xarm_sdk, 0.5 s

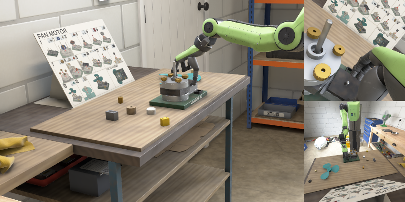R 661 -13 71, 1 1 -100, 94 34 1, 46, tips 15 14 124, 23 74 125, 6 74 125, -10 43 56. Base. Camera -491 1146 491, 72 -63 -29, -66 -75 -4
arm.set_servo_cartesian([660.7, -12.9, 71.4, 179.2, -0.2, 110.0])
arm.set_gripper_position(404)
arm.move_thumb(15.3, 13.7, 124.2)
arm.move_index(23.0, 74.4, 125.3)
arm.move_middle(6.2, 74.4, 125.2)
arm.move_ring(-10.0, 43.3, 55.9)
base.move(0.0, 0.0, 0.0)

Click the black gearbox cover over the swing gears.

arm.set_servo_cartesian([660.9, -12.9, 59.0, 179.8, -0.2, 110.0])
arm.set_gripper_position(274)
arm.move_thumb(18.2, 50.9, 113.7)
arm.move_index(21.4, 55.6, 120.5)
arm.move_middle(5.7, 56.5, 119.3)
arm.move_ring(-10.0, 43.4, 55.9)
